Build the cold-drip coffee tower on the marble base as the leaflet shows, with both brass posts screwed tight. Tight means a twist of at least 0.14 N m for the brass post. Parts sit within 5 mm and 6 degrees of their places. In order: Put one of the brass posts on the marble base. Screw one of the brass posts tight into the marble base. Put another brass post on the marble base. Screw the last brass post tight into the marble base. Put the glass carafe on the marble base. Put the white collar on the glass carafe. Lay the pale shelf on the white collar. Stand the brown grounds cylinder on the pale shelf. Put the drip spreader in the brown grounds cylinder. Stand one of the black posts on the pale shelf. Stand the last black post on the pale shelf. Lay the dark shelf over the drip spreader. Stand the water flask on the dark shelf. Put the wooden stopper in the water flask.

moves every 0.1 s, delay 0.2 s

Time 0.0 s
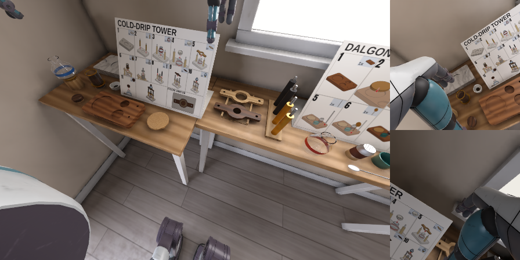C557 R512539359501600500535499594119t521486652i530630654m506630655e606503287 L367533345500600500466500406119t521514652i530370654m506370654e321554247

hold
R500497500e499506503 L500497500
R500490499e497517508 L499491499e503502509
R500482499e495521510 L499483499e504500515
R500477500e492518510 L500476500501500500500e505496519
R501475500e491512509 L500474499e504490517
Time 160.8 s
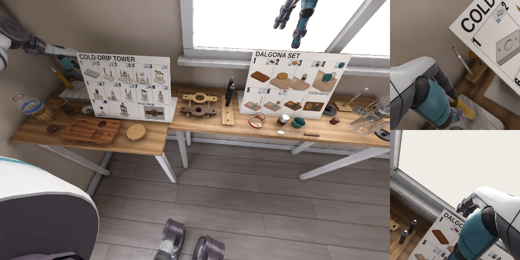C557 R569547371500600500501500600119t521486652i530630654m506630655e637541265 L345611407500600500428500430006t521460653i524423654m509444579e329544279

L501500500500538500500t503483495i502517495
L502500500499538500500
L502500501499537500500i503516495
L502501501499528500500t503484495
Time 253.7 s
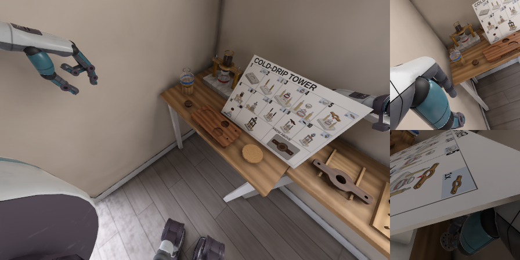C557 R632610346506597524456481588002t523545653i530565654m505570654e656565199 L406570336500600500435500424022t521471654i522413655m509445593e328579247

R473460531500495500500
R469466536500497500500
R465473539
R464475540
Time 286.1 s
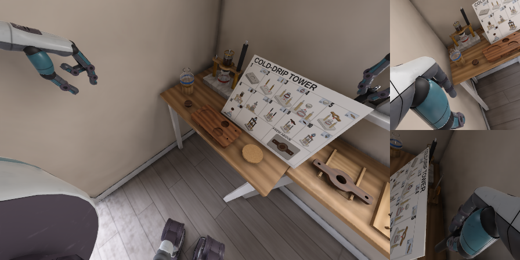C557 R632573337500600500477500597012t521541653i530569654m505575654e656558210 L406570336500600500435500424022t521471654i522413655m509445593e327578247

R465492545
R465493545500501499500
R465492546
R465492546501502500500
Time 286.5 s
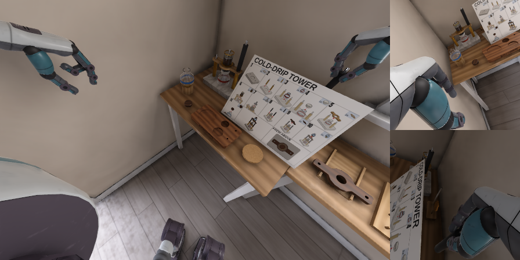C557 R617570355500600499479501598012t521541653i530569654m505575654e651560233 L406570336500600500435500424022t521471654i522413655m509445593e327578247

R464492546e479496548
R465492545e477493547
R465492545501501499500e475492546
R465493545501502500500
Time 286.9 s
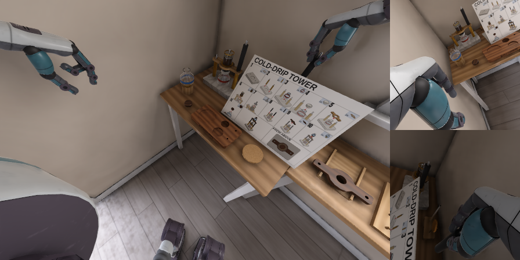C557 R603567374500600499481501598012t521541653i530569654m505575654e642558254 L406570336500600500435500424022t521471654i522413655m509445593e327578247

R465493546
R465493546501501500500
R465493546501501499500
R465493545501502499500
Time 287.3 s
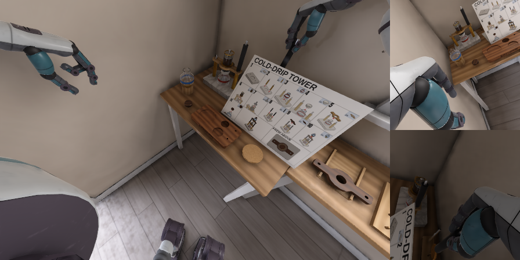C557 R588564393499600500483500598012t521541653i530569654m505575654e629555273 L406570336500600500435500424022t521471654i522413655m509445593e327578247

R465492545e462483539
R464493545501501500500e460482537
R463493544501501500500e457482535
R461493542e454483534
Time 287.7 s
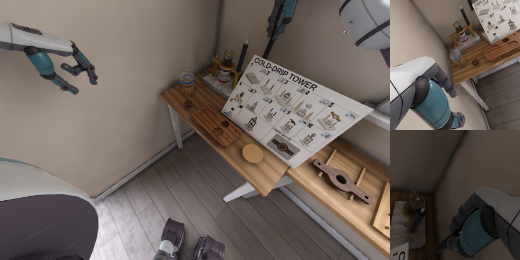C557 R572560414500600499485501599012t521541653i530569654m505575654e612548290 L406570336500600500435500424022t521471654i522413655m509445593e327578247

R459492540501502499500e452480531
R456494537
R453493534501502500500
R451495528
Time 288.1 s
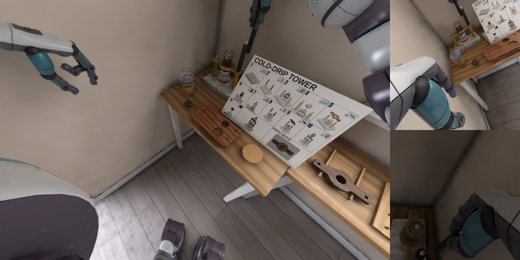C557 R558557429500600499487501599012t521541653i530569654m505575654e592540304 L406570336500600500435500424022t521471654i522413655m509445593e327578247

R450496523502502500500
R453502518e462487513
R460511514501502499500e471486508
R472518510e483490504
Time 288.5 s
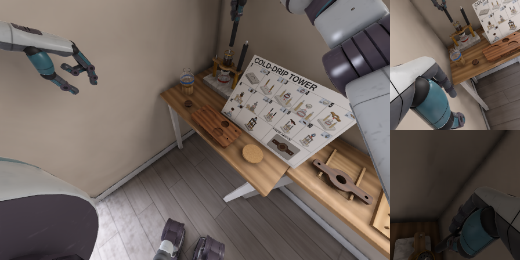C557 R537555440499600499489501599012t521541653i530569654m505575654e572534311 L406570336500600500435500424022t521471654i522413655m509445593e328578247

R485523506e496499500
R495520503e504503498
R500515501e506501498
R501508500
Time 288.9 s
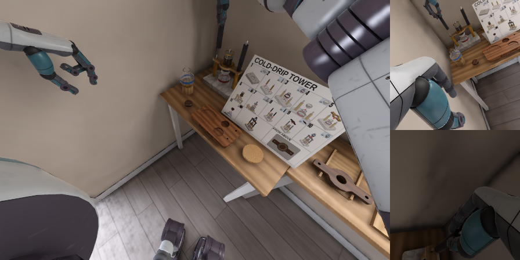C557 R527562443501600499490501599012t521541653i530569654m505575654e567531312 L406570336501600500435500424022t521471654i522413655m509445593e328579247

hold
hold
hold
hold
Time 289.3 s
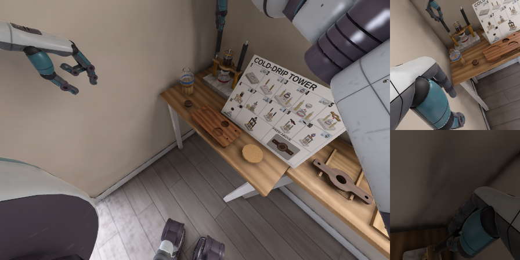C557 R527565444500600500490500600012t521541653i530569654m505575654e568532312 L406570336500600500435500424022t521471654i522413655m509445593e327579247

R501501500
R500503500
R500505501501500501500e504500499
R499506501e504500499
R501506500
